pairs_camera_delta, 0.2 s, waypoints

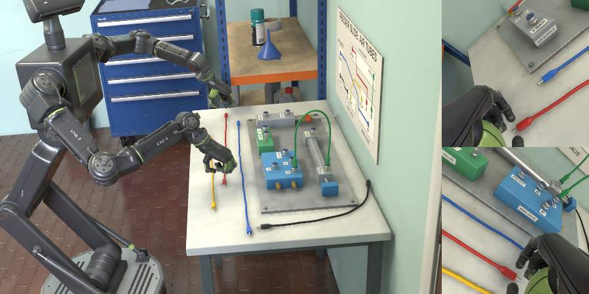R -4 92 1901, -2 89 47, 100 3 -3, 11, tips 18 28 106, 18 66 108, 6 44 74, -10 40 66, -22 39 59. L 4 -159 2385, -1 89 46, -100 -2 1, 11, tips 17 -28 107, 17 -65 108, 6 -44 74, -10 -40 66, -21 -39 59. Base. Camera 1802, -8 -89 -46

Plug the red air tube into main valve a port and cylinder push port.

R: position x=+2 y=+3 z=+2 rotation rx=+0.1 ry=+0.2 rz=-0.1 grip=+1 thumb thumb_x=+0 thumb_y=+0 thumb_z=+0 index index_x=+0 index_y=+0 index_z=+0 middle middle_x=+0 middle_y=+0 middle_z=+0 ring ring_x=+0 ring_y=+0 ring_z=+0 little little_x=+1 little_y=+0 little_z=-1 | L: position x=+2 y=+4 z=+0 rotation rx=-0.7 ry=+0.1 rz=+0.3 grip=+1 thumb thumb_x=+1 thumb_y=+0 thumb_z=+0 index index_x=+0 index_y=+0 index_z=+0 middle middle_x=+0 middle_y=+0 middle_z=-1 ring ring_x=+0 ring_y=+0 ring_z=+0 little little_x=+0 little_y=+0 little_z=+0 | base forward=-1 left=+0 turn_left=+0.0
